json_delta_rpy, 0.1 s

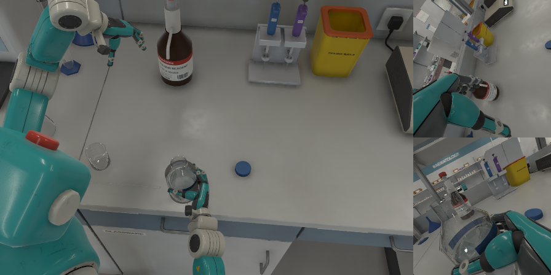R 345 9 983, -13 99 -11, 99 13 4, 63, tips 11 -11 80, 14 68 83, 2 64 83, -9 63 80, -18 63 71. L 363 204 1212, 0 0 -100, -100 0 0, 63, tips 10 8 81, 14 -69 82, 3 -70 83, -8 -70 80, -19 -69 68. Camera 122 -313 1720, 38 42 -83, 76 -65 2

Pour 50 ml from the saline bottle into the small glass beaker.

{"right": {"position": {"x": -1.6, "y": 12.7, "z": 3.9}, "rotation": {"roll": -1.8, "pitch": -2.3, "yaw": 2.1}, "grip": 0.83}, "left": {"position": {"x": -0.2, "y": -0.3, "z": 0.1}}}
